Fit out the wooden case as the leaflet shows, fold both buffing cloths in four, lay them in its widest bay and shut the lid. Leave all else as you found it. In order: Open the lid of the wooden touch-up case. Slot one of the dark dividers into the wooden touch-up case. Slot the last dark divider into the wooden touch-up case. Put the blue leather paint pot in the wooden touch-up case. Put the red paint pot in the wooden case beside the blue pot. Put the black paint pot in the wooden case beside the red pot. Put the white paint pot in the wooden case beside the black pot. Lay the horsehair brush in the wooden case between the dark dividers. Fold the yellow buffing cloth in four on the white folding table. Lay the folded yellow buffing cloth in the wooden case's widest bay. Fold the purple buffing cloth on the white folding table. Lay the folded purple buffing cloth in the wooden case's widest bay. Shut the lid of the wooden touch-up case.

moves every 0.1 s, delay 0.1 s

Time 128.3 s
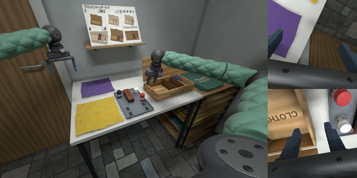C533 R528602417491598519410500456046e646563354 L392573405500600500418500442110e355533284 E465532

R473515478
R479516485
R486512492
R493505495
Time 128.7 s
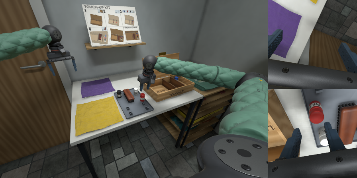C533 R518609409491598518410500456046e641567358 L392573405500600500418500442110e355533284 E465532

hold
hold
hold
R499506499
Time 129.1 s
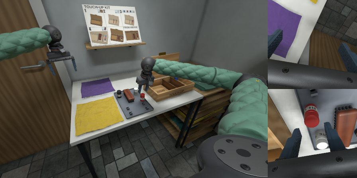C533 R517610408491598518410500456046e641567358 L392573404500600500418500442110e355533284 E465532

R499515500
R499518500
R500516500
R500514499
